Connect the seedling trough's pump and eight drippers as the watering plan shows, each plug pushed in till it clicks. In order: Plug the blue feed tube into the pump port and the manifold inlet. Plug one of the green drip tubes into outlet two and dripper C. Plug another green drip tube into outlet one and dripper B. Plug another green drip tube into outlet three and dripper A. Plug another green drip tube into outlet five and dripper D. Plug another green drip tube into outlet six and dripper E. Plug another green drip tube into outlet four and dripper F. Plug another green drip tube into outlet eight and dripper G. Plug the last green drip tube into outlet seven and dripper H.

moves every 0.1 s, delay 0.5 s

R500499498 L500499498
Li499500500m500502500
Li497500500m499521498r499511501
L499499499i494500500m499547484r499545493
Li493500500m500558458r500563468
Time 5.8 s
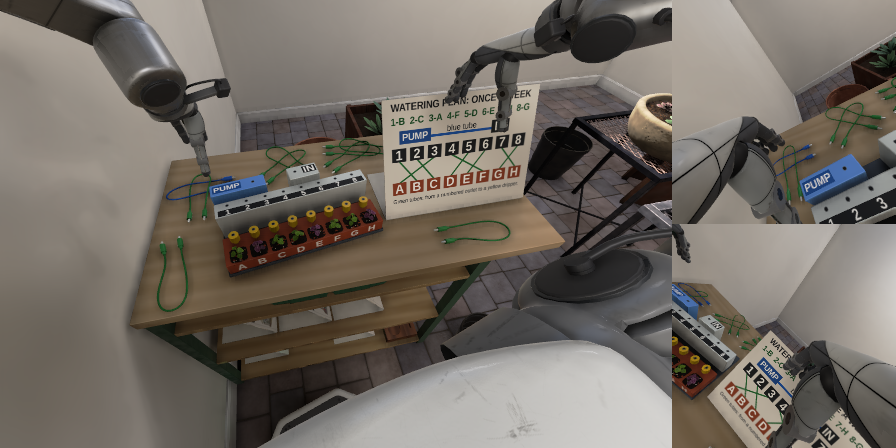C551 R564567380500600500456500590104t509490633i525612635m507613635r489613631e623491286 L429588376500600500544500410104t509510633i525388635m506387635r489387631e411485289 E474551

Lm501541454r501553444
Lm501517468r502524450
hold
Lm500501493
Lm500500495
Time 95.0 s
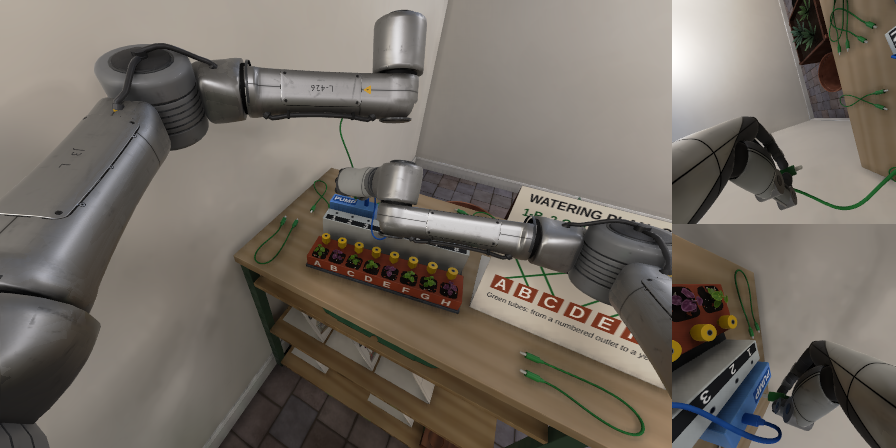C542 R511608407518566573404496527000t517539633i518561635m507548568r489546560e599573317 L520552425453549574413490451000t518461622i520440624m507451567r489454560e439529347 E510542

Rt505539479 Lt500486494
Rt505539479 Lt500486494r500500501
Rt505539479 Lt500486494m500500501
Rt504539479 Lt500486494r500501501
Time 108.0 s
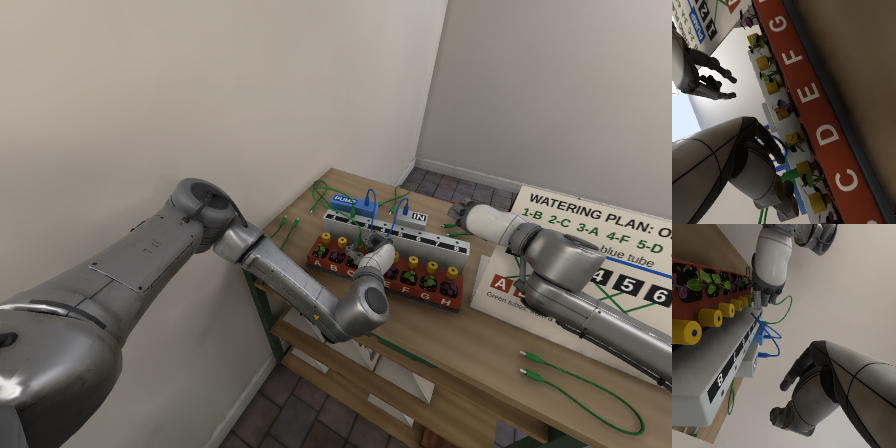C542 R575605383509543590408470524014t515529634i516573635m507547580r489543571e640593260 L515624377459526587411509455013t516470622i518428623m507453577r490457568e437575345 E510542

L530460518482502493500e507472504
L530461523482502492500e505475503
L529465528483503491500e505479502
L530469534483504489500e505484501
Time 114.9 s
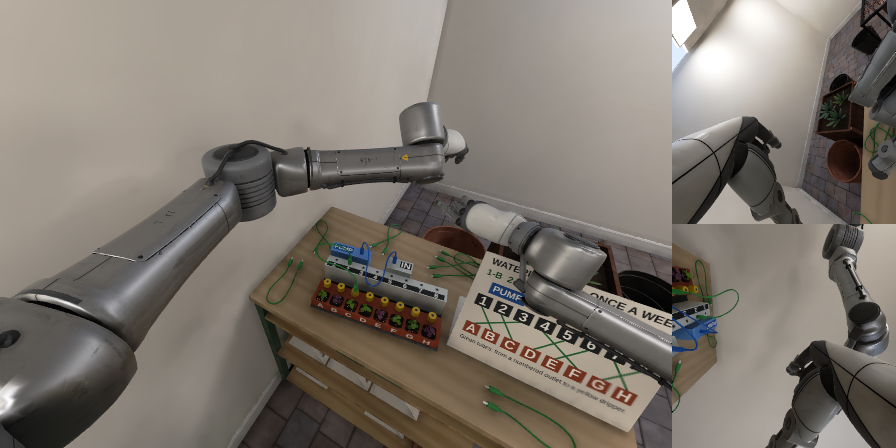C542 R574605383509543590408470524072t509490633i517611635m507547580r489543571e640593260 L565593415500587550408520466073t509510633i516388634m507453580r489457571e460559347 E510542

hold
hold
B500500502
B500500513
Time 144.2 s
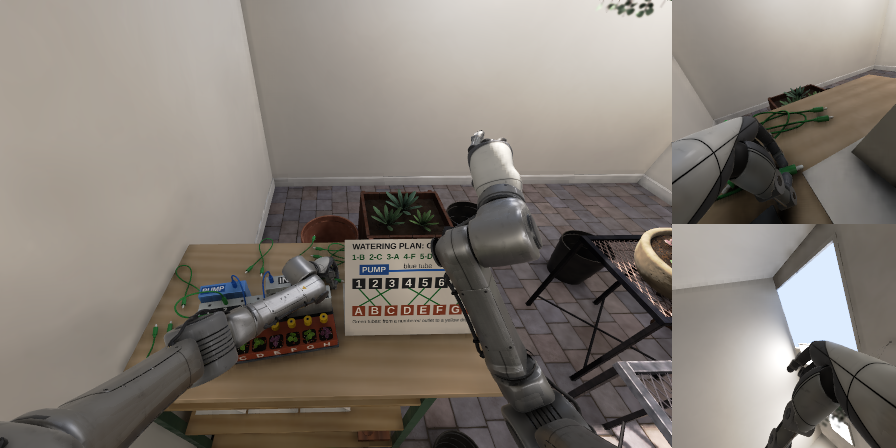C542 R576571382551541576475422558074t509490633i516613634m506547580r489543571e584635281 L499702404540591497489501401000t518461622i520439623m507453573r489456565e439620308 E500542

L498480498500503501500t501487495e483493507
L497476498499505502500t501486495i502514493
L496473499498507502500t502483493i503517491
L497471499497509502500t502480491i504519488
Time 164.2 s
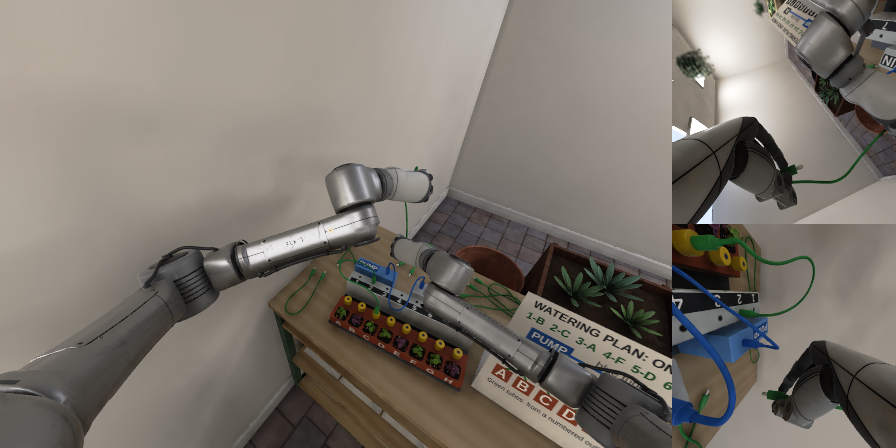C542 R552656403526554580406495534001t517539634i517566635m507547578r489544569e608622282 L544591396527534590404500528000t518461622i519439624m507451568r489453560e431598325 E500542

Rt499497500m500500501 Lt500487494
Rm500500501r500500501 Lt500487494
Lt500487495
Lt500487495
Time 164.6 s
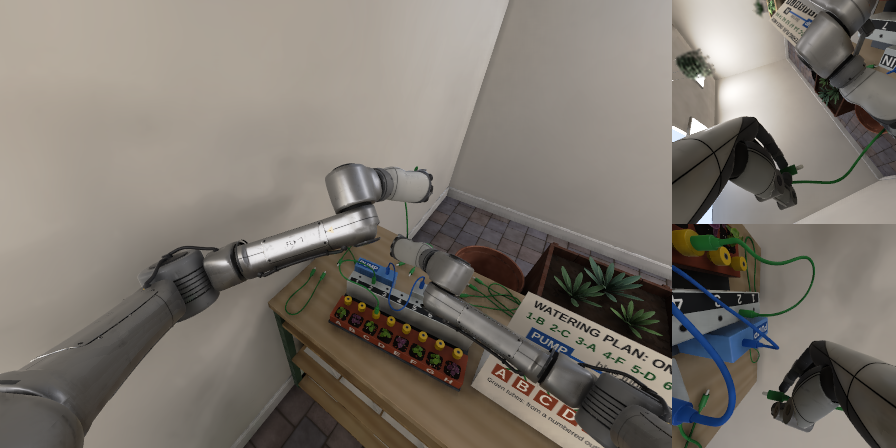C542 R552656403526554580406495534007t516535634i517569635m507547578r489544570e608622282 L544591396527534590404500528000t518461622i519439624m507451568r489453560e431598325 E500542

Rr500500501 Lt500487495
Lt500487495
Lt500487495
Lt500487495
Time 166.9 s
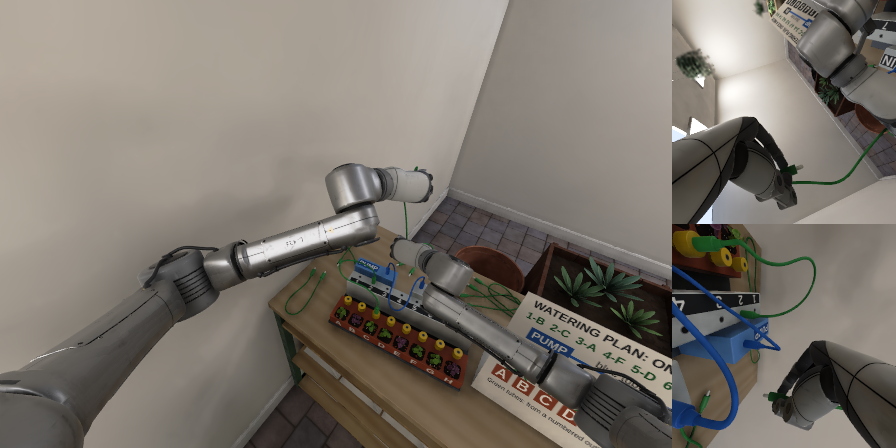C542 R552657403526554580406495534000t517540633i517562635m507547576r489544568e608623282 L544591396527534590404500528000t518461622i519439624m507451568r489453560e431598325 E500542

R458483466487493497500t505539479m500500497r500501497 L500502501501497501500t500487495
R459482464486491499500t505539479m500501497 L494507505501499500500t500487495
R460483464487490501500t505539479r500501499 L488514508500502499500t500487495
R464491472493490503500t505539479 L485525510500504499500t500487495
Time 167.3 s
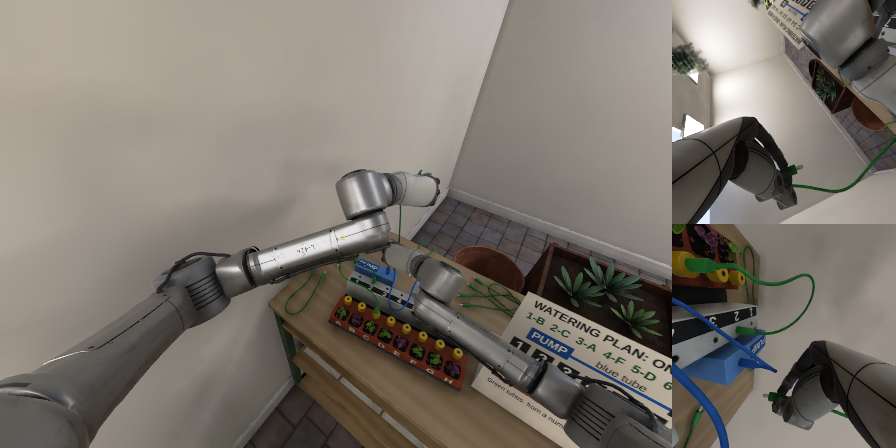C542 R544656398525553581405495532000t517540633i518562635m507548572r489545564e605626279 L547593394521534591403498523000t518461622i519439624m507451568r489453560e435600324 E500542

R470501483498491505500t505539479 L485536511500505498500t500487495
R482517501500494505500t505539479 L488541510500505498500t500487494
R494531517t505539479 L493537506499504498500t500487494
R501536524t505539479 L496530504t500487495
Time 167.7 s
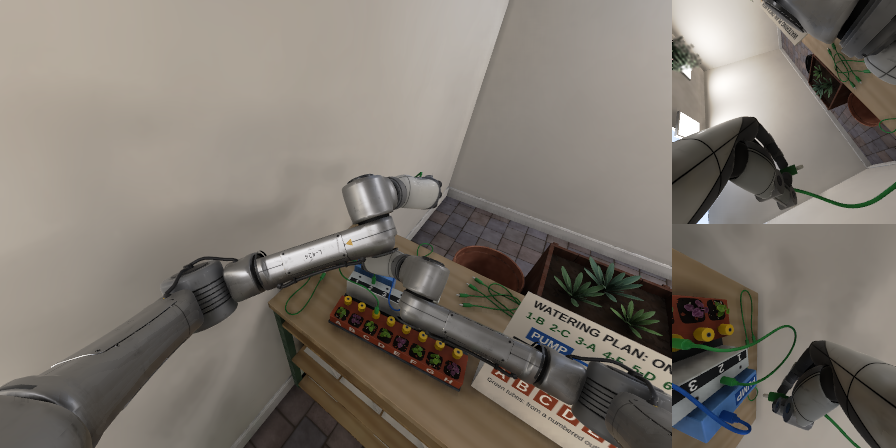C542 R527650385518564574403502522000t517540633i518562635m507548568r489546561e607620286 L547596396518534592402497520000t518461622i519439624m507451568r489453560e438602323 E500542

R502533523t505539479 L498523502t500487495
R502525518t505539479 L499515499500501500500t500487495
R502519512t505539479 L499508498t500487495
R501511506t505539479 L499503498t500487495
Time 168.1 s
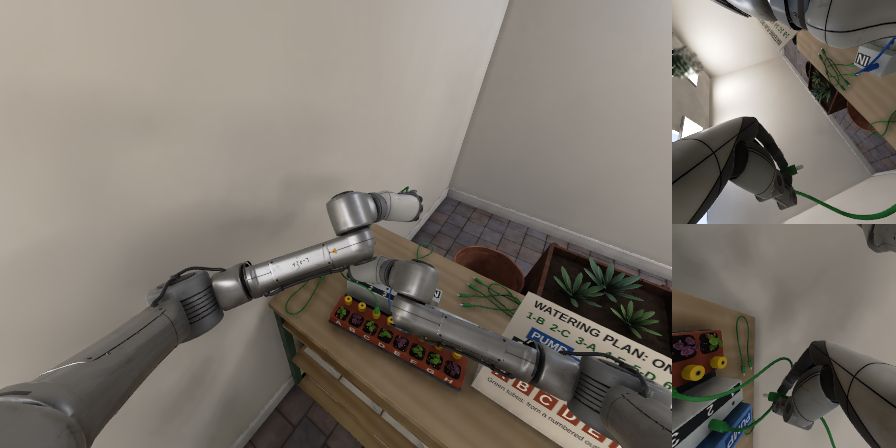C542 R517653381507567573401497512000t517540633i518562635m507549568r489546560e607620289 L542610401525534591404499527000t518461622i519439624m507451568r489453560e433606321 E500542

R500504502t505539479 Lt500487495
Rt505539479 Lt500487494
Rt505539479 Lt500487494
Rt505539479 Lt500487495
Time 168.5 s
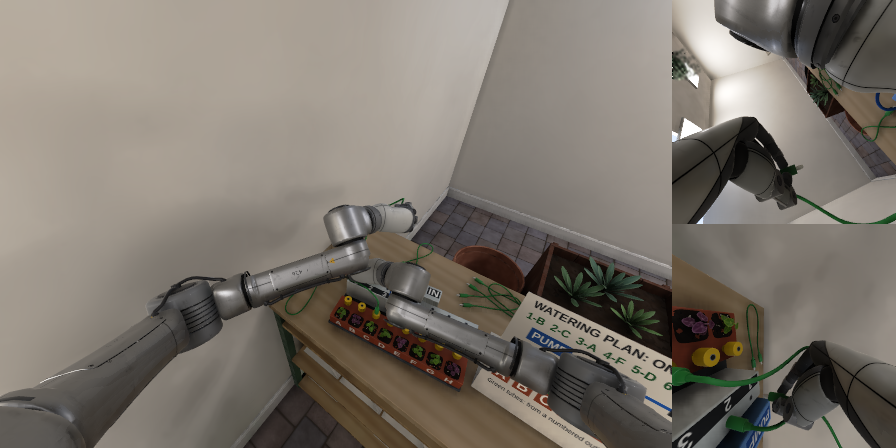C542 R517666389507568573401497512000t517540633i518562635m507549568r489546560e601622290 L542619401526534590404500528000t518461622i519439624m507451568r489453560e432609317 E500542

Rt505539479 Lt500487495
R500502499t505539479 Lt500487495
R500505500t505539479 Lt500487495
R500506500t505539479 Lt500487495
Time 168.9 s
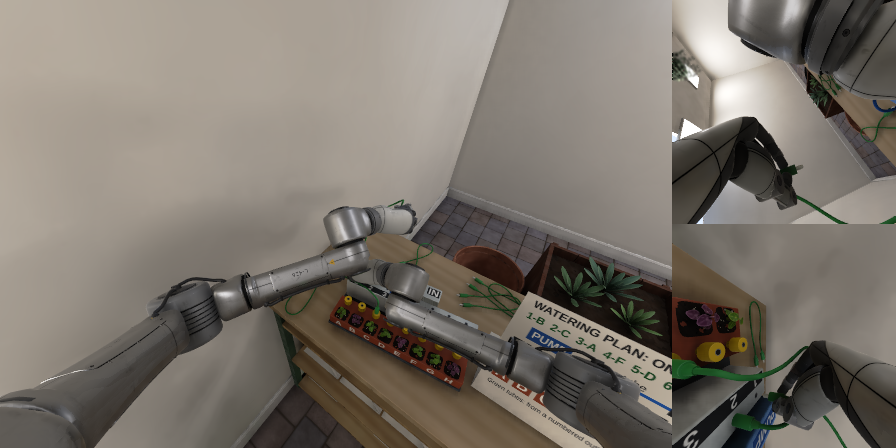C542 R517668391507568573401497512000t517540633i518562635m507549568r489546560e599623291 L542620401526534590404500528000t518461622i519439624m507451568r489453560e432610317 E500542

R500505499t505539479 Lt500487495
R499504499t505539479 Lt500487494
R499504499t505539479 Lt500487494
R499504499t505539479 Lt500487495
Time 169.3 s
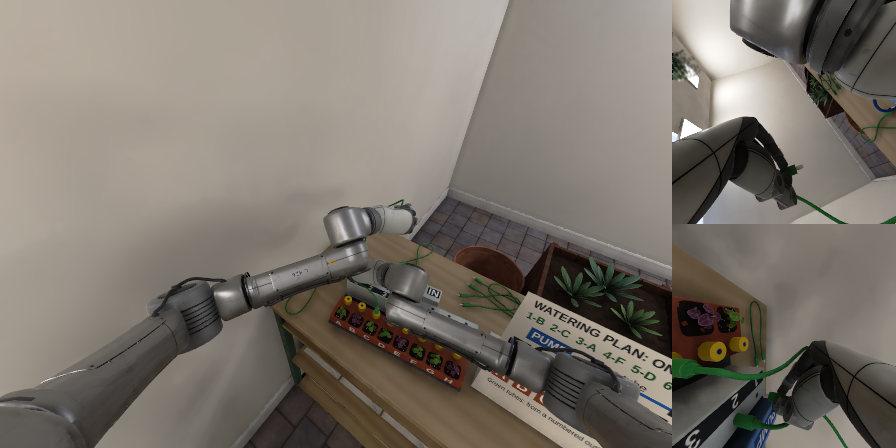C542 R518669391507568573401497512000t517540633i518562635m507549568r489546560e599623291 L542620401526534590404500528000t518461622i519439624m507451568r489453560e432610317 E500542

R500504499t505539479 Lt500487495
R500503499t505539479 Lt500487495
Rt505539479 Lt500487495
Rt505539479 Lt500487495
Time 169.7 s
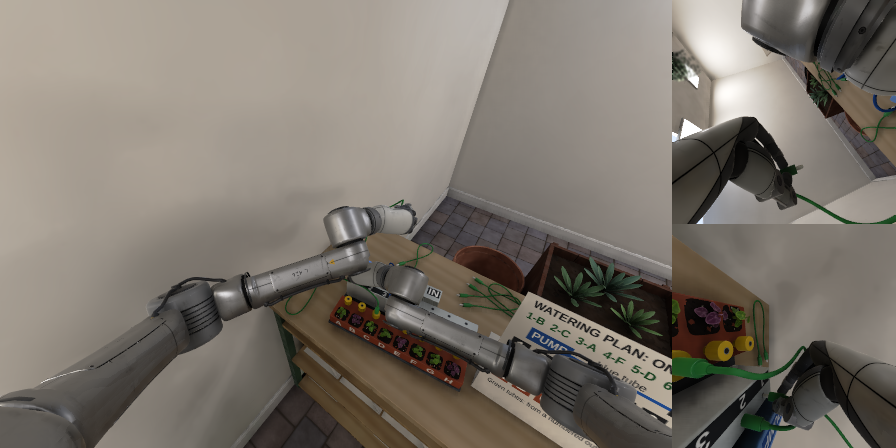C542 R518671391507568573401497512000t517540633i518562635m507549568r489546560e598624290 L542620401526534590404500528000t518461622i519439624m507451568r489453560e432610317 E500542

Rt505539479 Lt500487495
Rt505539479 Lt500487494
R500503499t505539479 Lt500487494
R500505499t505539479 Lt499487495
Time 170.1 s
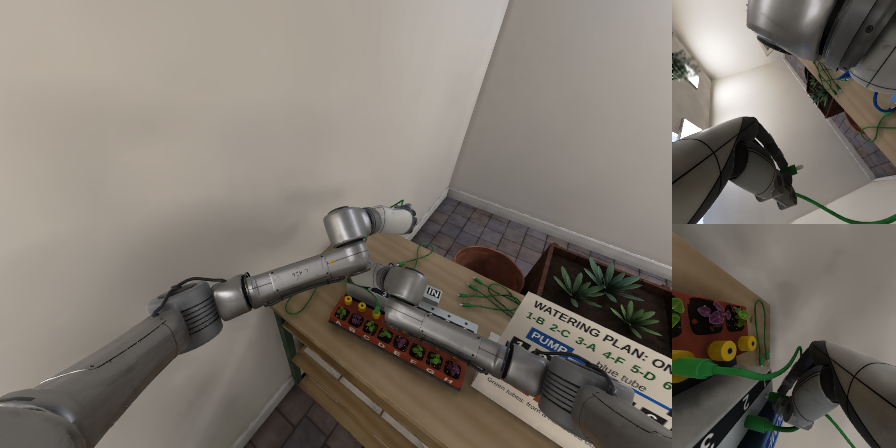C542 R518672392507567574401497512000t517540633i518562635m507549568r489546560e598624290 L542620402526534590404500528000t518461622i519439624m507451568r489453560e432610318 E500542

R500506499t505539479 Lt499487495
R500507499t505539479 Lt499487495
R500508500t505539479 Lt499487495
R500509500t505539479 Lt499487495
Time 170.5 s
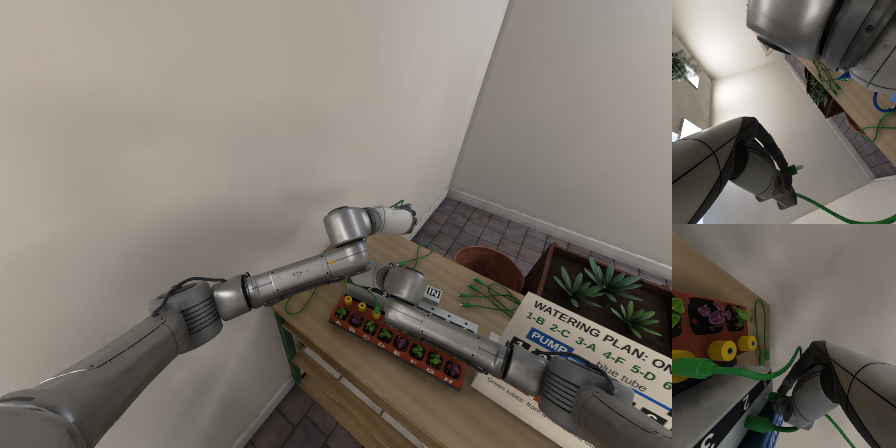C542 R518672392507567574401497512000t517540633i518562635m507549568r489546560e598624290 L542620402526534590404500528000t518461622i519439624m507451568r489453560e432610318 E500542

R500509500t505539479 Lt499487494
Rt505539479 Lt499487494
Rt505539479 L499499500t499487495
Rt505539479 Lt499487495
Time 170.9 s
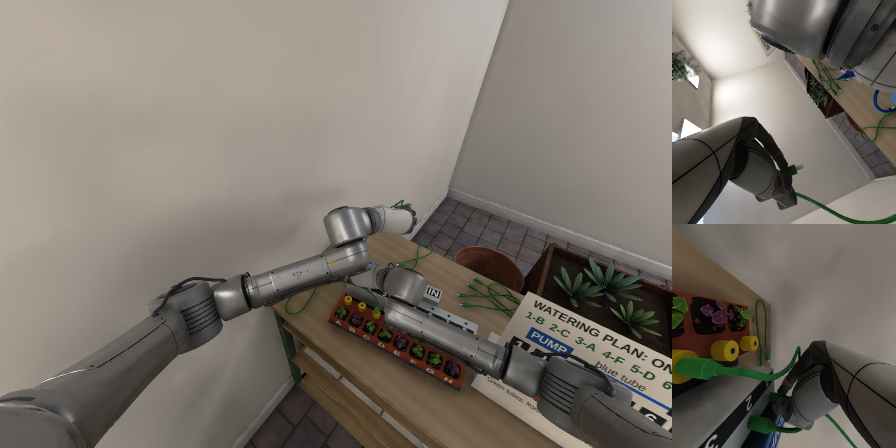C542 R518673392506567574401496512000t517540633i517562635m507549568r489546560e597625290 L542620402526534590404500528000t518461622i519439624m507451568r489453560e432610318 E500542

Rt504534483i507466481 Lt499487495
R500504499t501515495i502485494 Lt499487495
R500503500t500499500i500501500 Lt499487495
R500502500 Lt499487494
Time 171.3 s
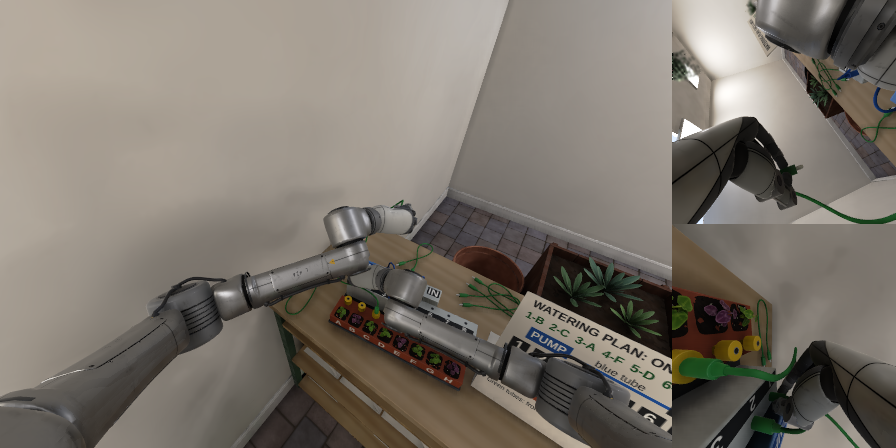C542 R518675392506567574401496512000t517540633i517562635m507549568r489546560e596625290 L542620402526534590404500528000t518461622i519439624m507451568r489453560e432610318 E500542

R500501500 Lt499487494
Rt500500499i500500499 Lt499487495
Rt500498500i500501500 Lt499487495
R499498498t499493500i499506500m500500502r500499502 Lt499487495
R500497498t498491500i499509500m500498504r500499505 Lt499487495
R504493494t499494500i499507500m500497506r500497507 L498499498499499500500t499487495
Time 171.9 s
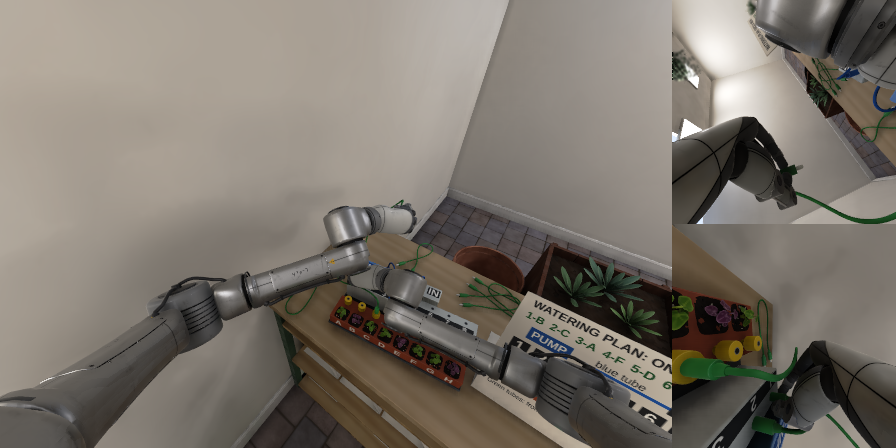C542 R518675392507568573401497512002t517538634i517564635m507549568r489546560e597625290 L542620402526534590404500528000t518461622i519439624m507451568r489453560e432610318 E500542

R509487488t499496501i500503501m499499507r500498507 L497499498498498500500t499487494
R516479480t499496502r500499505 L494497494496495500500t499487494
R522473474t499495501i500499500m500500504r500500503 L490495490494491500500t499487494
R525468471t499495501m500500502r500500502 L483493484491488499500t499487495
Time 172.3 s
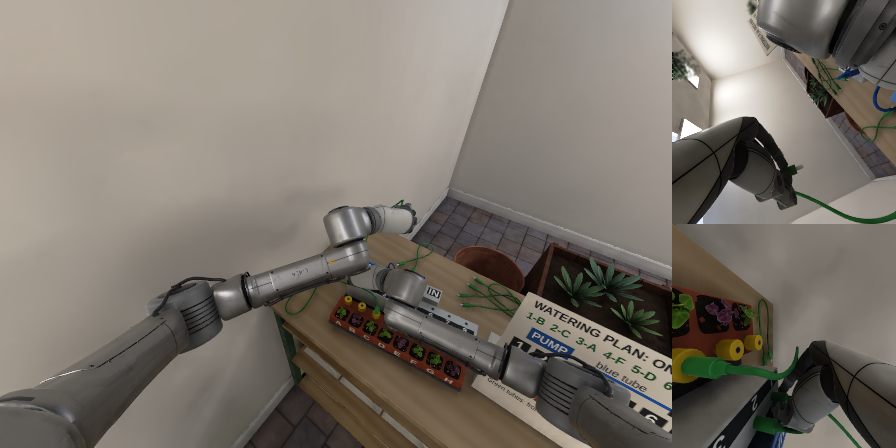C542 R518675392507568573401497512006t516535633i517566635m507549568r489546561e597625289 L542620402526534590404500528000t518461622i519439624m507451568r489453560e432610317 E500542

R526465469t499492501m500500502 L476491480490486498500t500484494i503515492
R526464468t499495501m500501502 L471493475489485497500t500481492i504518490
R525465467t500501500 L468497473489485497500t500478490i504520487
R525468468499499500500m500501502 L467504470490486496500t501476488i505522485e495525473
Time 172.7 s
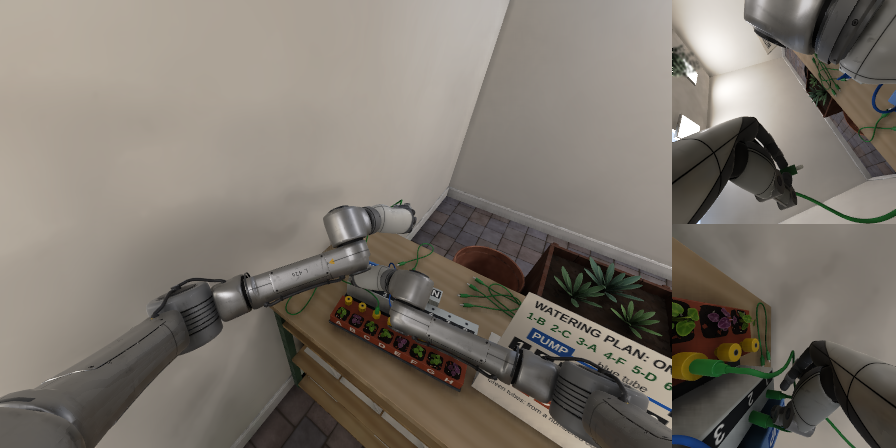C542 R521670387507568573401497512012t515532634i517573636m507546576r489543569e603623286 L540620401523537590403501525000t518461622i519439624m507451568r489453560e432610316 E500542

R525472469498499501500 L468512467492486496500t502473486i506524483
R527479479497497503500 L473521463494486498500t502472485i505525483
R530487490495496505500t500501500 L480528462497487500500t502472485
R531493503494495506500 L490534461500488503500t502472485e501523464
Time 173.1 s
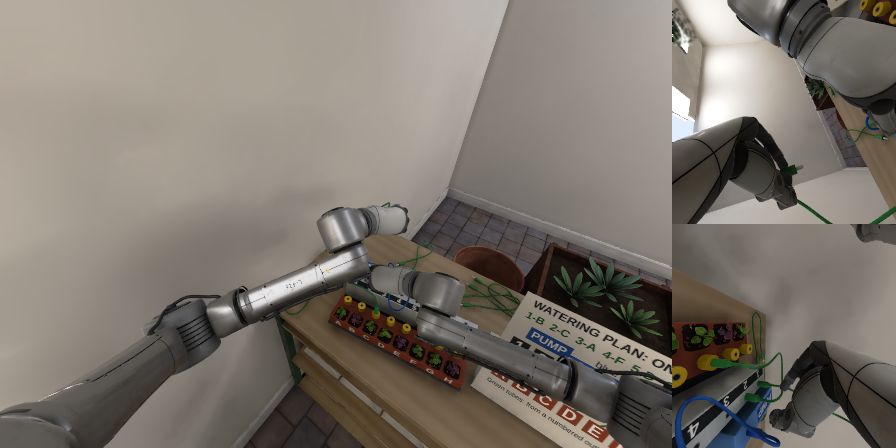C542 R531657375507567574401497512017t515526635i516573635m507546578r489543571e617617279 L531618393509549587400506507000t518461622i519439624m507451568r489453560e430617311 E500542

R529495512494495506500 L499538460503488505500t502472485e501517471
R526495518494496505500 L507538461506489506500t502472485e507513476
R523493520494498505500 L514538461508489507500t502472485e518516472
R521491521494500504500 L521537462510490508500t502472485
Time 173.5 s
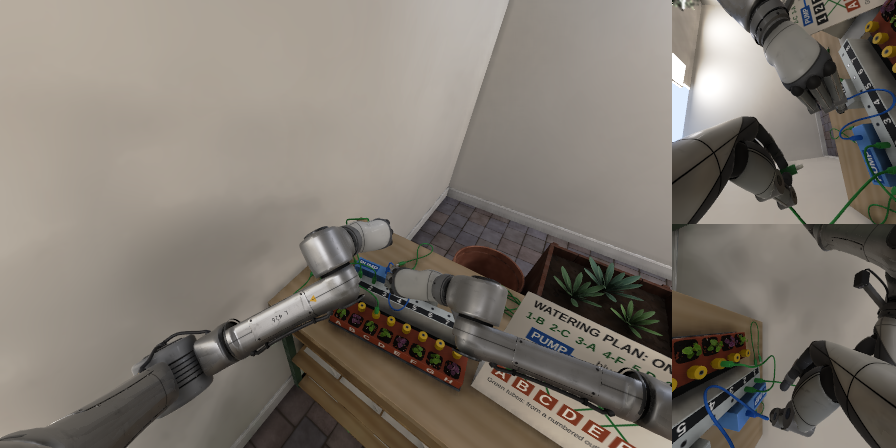C542 R542646364504569572401495510015t515528634i516573635m507547580r489543571e632605271 L518622380496559581401510487000t518461622i519440623m507451568r489453560e428628298 E500542

R520490522494501504500 L525536465512491508500t502472485
R521489521492503503500 L519537481511493506500t502472485
R522489520491506503500 L508541501508495504500t502472485
R519491516492507502500 L495540519504498502500t502472485e501497508
